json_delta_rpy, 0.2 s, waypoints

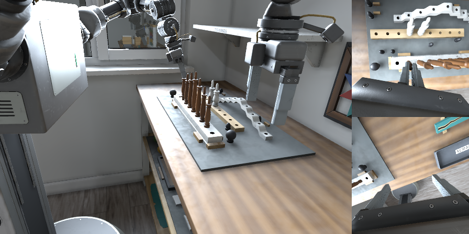R 577 -248 1035, 0 0 -100, 0 -100 0, 110. L 499 364 944, 35 -3 -93, -7 -100 0, 8. Base. Camera 372 -642 1187, 9 91 -41, 100 -8 3

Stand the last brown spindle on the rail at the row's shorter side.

{"right": {"position": {"x": 0.0, "y": 0.2, "z": 0.1}}, "left": {"position": {"x": -0.4, "y": 0.3, "z": -14.7}, "rotation": {"roll": -0.1, "pitch": 0.0, "yaw": 0.0}, "grip": 0.00}}
